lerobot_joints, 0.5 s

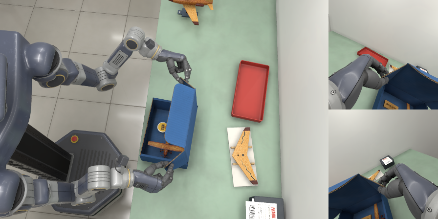R joints -19 30 3 123 -7 -87 71, 527 -63 232, 53 67 -53, 79 -62 1, 1, tips 15 37 125, 24 53 126, 7 53 126, -10 40 66, -21 39 60. L joints 39 37 -12 109 45 -85 49, 552 267 229, 44 -73 -53, -85 -52 0, 2, tips 15 -36 124, 24 -53 126, 6 -54 125, -10 -40 66, -21 -39 60. Torso joints 503. Base. Camera 532 -238 1224, -4 36 -93, 99 10 0
{"right_j1.pos": -19.2, "right_j2.pos": 29.9, "right_j3.pos": 2.7, "right_j4.pos": 122.9, "right_j5.pos": -6.7, "right_j6.pos": -87.4, "right_j7.pos": 71.1, "right_grip.pos": 2, "right_thumb_x.pos": 15.3, "right_thumb_y.pos": 36.7, "right_thumb_z.pos": 124.7, "right_index_x.pos": 24.1, "right_index_y.pos": 53.2, "right_index_z.pos": 126.2, "right_middle_x.pos": 6.6, "right_middle_y.pos": 53.2, "right_middle_z.pos": 125.7, "right_ring_x.pos": -9.5, "right_ring_y.pos": 40.0, "right_ring_z.pos": 66.0, "right_little_x.pos": -21.4, "right_little_y.pos": 39.1, "right_little_z.pos": 59.7, "left_j1.pos": 39.0, "left_j2.pos": 37.1, "left_j3.pos": -12.2, "left_j4.pos": 108.7, "left_j5.pos": 44.9, "left_j6.pos": -85.1, "left_j7.pos": 49.4, "left_grip.pos": 2, "left_thumb_x.pos": 15.1, "left_thumb_y.pos": -36.4, "left_thumb_z.pos": 124.5, "left_index_x.pos": 24.3, "left_index_y.pos": -53.3, "left_index_z.pos": 126.3, "left_middle_x.pos": 6.3, "left_middle_y.pos": -54.2, "left_middle_z.pos": 125.2, "left_ring_x.pos": -9.9, "left_ring_y.pos": -40.4, "left_ring_z.pos": 66.3, "left_little_x.pos": -21.4, "left_little_y.pos": -39.1, "left_little_z.pos": 59.8, "t1.pos": 502.7, "forward.pos": 0.0, "left.pos": 0.0, "turn_left.pos": 0.0}

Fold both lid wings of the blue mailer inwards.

{"right_j1.pos": -30.7, "right_j2.pos": 29.7, "right_j3.pos": -5.1, "right_j4.pos": 121.1, "right_j5.pos": -33.5, "right_j6.pos": -92.6, "right_j7.pos": 89.0, "right_grip.pos": 0, "right_thumb_x.pos": 17.3, "right_thumb_y.pos": 59.6, "right_thumb_z.pos": 115.5, "right_index_x.pos": 21.2, "right_index_y.pos": 42.0, "right_index_z.pos": 121.0, "right_middle_x.pos": 5.6, "right_middle_y.pos": 43.8, "right_middle_z.pos": 120.0, "right_ring_x.pos": -9.5, "right_ring_y.pos": 40.2, "right_ring_z.pos": 62.1, "right_little_x.pos": -20.3, "right_little_y.pos": 39.6, "right_little_z.pos": 55.9, "left_j1.pos": 35.8, "left_j2.pos": 30.3, "left_j3.pos": -18.1, "left_j4.pos": 121.5, "left_j5.pos": 26.2, "left_j6.pos": -84.8, "left_j7.pos": 64.4, "left_grip.pos": 0, "left_thumb_x.pos": 17.2, "left_thumb_y.pos": -58.7, "left_thumb_z.pos": 114.7, "left_index_x.pos": 20.9, "left_index_y.pos": -40.8, "left_index_z.pos": 120.9, "left_middle_x.pos": 5.3, "left_middle_y.pos": -44.4, "left_middle_z.pos": 119.7, "left_ring_x.pos": -9.9, "left_ring_y.pos": -40.4, "left_ring_z.pos": 63.3, "left_little_x.pos": -20.4, "left_little_y.pos": -39.1, "left_little_z.pos": 56.7, "t1.pos": 502.8, "forward.pos": 0.0, "left.pos": 0.0, "turn_left.pos": 0.0}
